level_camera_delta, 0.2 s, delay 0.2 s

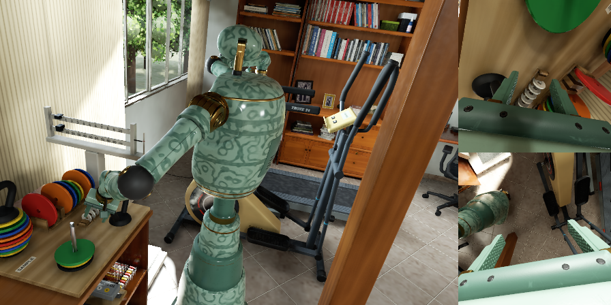R 214 388 1714, 0 100 0, 37 0 93, 110. L -421 742 924, -40 90 19, -92 -38 -13, 56. Base. Camera 853, 5 41 91, 99 -12 0

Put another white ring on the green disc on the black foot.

R500500500 L434532551509536462500 B500500500
